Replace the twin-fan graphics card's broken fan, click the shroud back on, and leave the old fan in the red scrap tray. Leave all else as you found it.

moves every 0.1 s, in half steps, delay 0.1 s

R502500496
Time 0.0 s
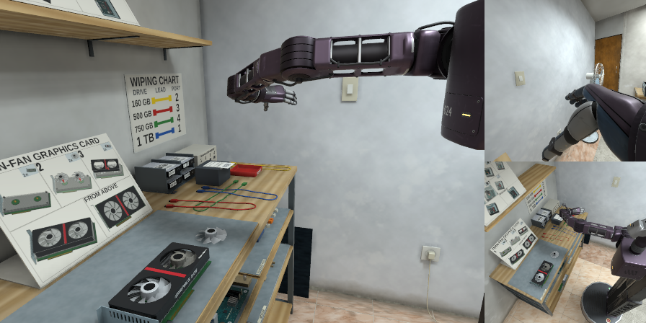C516 R527527525527561575593464495081t513490603i518589604m503590605r489590602l476588586e532496440

Rt500499500i500502500
Rt500493497i500508496m500505498r500502499
Rt499487493i500516491m500512493r500508496l500504497
R502500499t500483489i500517489m500514491r500512493l499509493
Rt499486489i500516488m500513490r500518487l498515486
Rt499491492m500511492
Ri500505493m500507494r500509492l499509491
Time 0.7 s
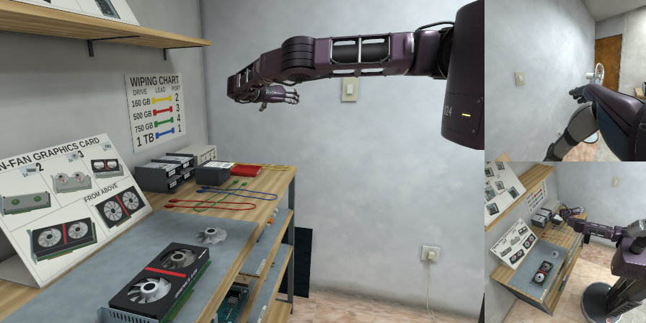C516 R527527525527561575593464495081t512473594i518605596m503603597r489602595l476594581e532496440

Rt501498498i500502497
Rl499503496
R503500498l499503496
R507502503504500500500l499503496
R515504512513498499500
R521506522521498496500e501534502
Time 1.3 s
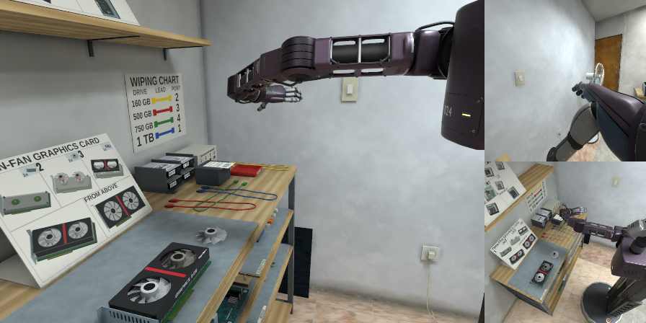C516 R527527525528560575593464495081t513469589i518610590m503610591r489611587l475603573e532496440

R526502531528496496500l499503497e503546498
R529498539536492497500e504560500
R528492541542486495500e508570495
R523484540549480495500e513580494
R510474534555472494500e521590492
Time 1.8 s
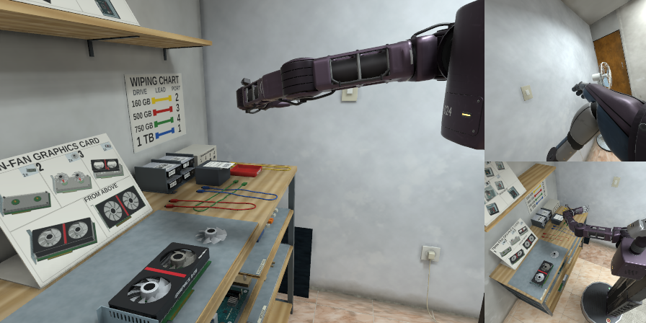C516 R533527535524538589592463490081t513469589i518610590m503610591r489611587l474605570e533509440

R493466526558462494500e529600489
R469460510558450494500e538606486
R444460490556438495500e548608482
R417468465552426493500e558608480
R391486436545416493500e570606480
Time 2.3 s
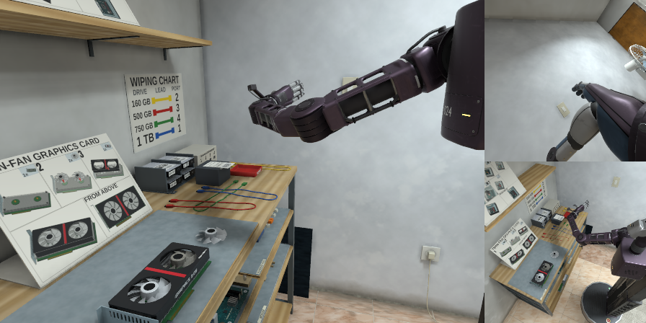C516 R527517540491492599592461506081t513469589i518610590m503610591r489611587l474605569e540533436

R372506408534408490500e580600481
R360526385523404483500e584590487
R354544369515402472500e584576499
R358566356511404460500e583564512
R373590343506410454500e580552518
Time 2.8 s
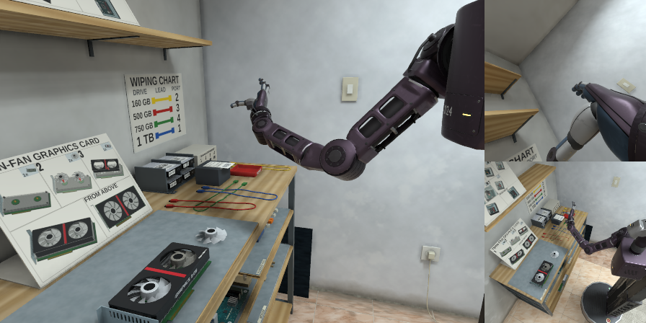C516 R494518517424476560562445556081t513469589i518610590m503610591r489611587l474605569e559556432

R398614333501416450500e578544519
R428628328499422449500
R457632333500430451500
R482624351498440456500
R499612373497450462500
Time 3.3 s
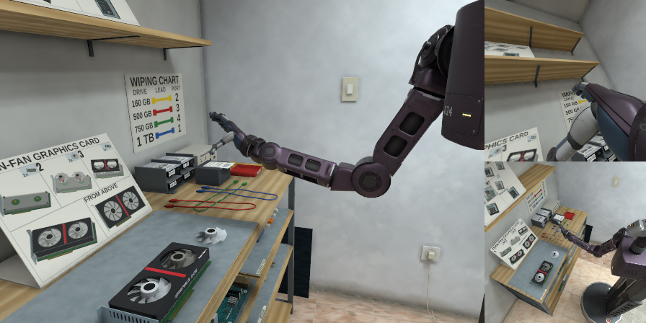C516 R470547474401513496488435575081t513469589i518610590m503610591r489611587l474605569e577567435

R509592398497460469500
R512566429498472478500
R508536460499484487500
R504516483
hold
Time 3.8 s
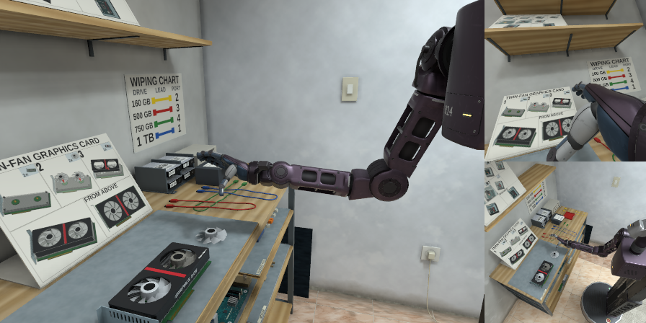C516 R471568450413535466452444567081t513469589i518610590m503610591r489611587l474605569e586570438

hold
hold
R497498495
R489488479497494502500
R474470448490484504500
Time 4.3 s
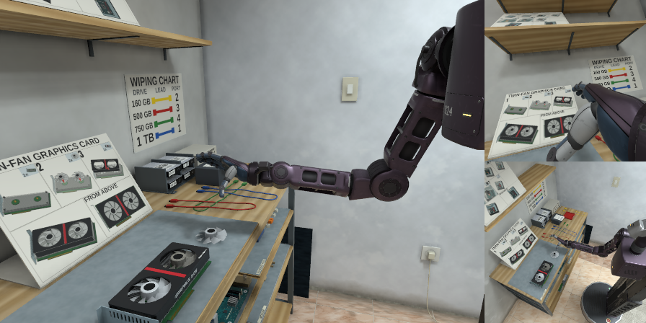C516 R471568449413535465451444567081t513469589i518610590m503610591r489611587l474605569e586570438

R458446411484474505500
R449424374478464507500
R449400339475452506500e430472490
R457382307474442504500e420462493
R475368282477434500500e409450491
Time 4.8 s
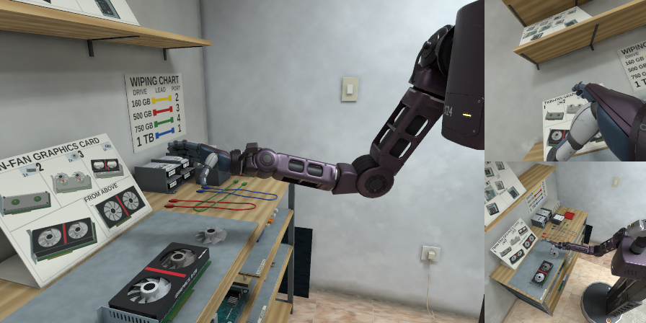C516 R461550420426524437435452559081t513469589i518610590m503610591r489611587l474605569e575566436

R501360261482428495500e403438485
R531366252492424486500e401426484
R563380250502424480500e399412483
R590406264515428474500e404400482
R610440292529438470500e411390482
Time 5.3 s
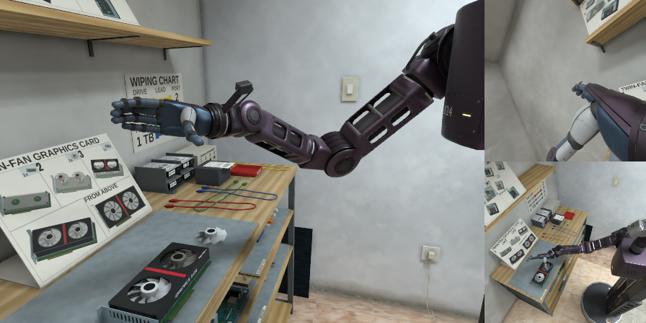C516 R468518360479521405407465513081t513469589i518610590m503610591r489611587l474605569e552550431

R619478321543452466500e420380482
R615514360553466467500e431372480
R603542400562482471500e444370478
R578564444567498475500e457372480
R551572484567514482500e468376480
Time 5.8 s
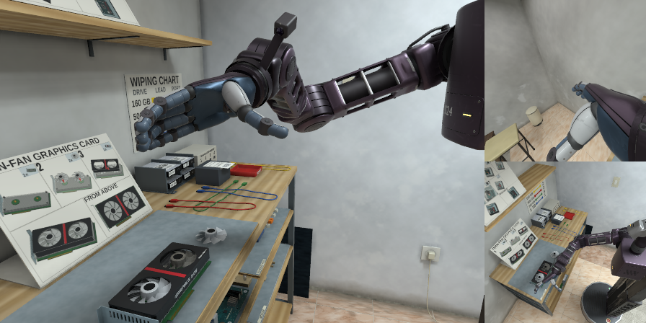C516 R496519324517557420403495476081t513469589i518610590m503610591r489611587l474605569e534523426

R527572516563524491500e479384482
R505562542557532500500e489390486
R489548554550534504500
R481532559541534509500e501414483
R477522557532532510500e504422488
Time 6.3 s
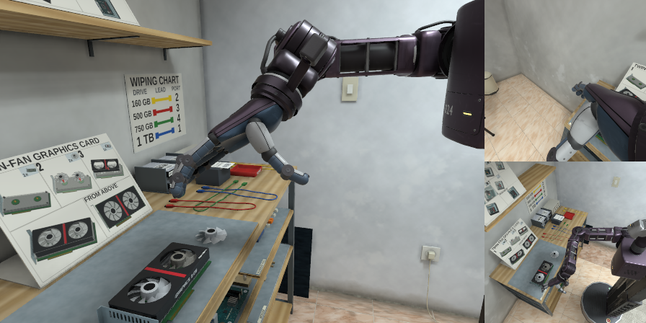C516 R498535332505587452400506501081t513469589i518610590m503610591r489611587l474605569e530498421

R477510550525526510500e505438490
R486506535517518508500e505464492
R493502519510510505500e503478493
R497502507
hold
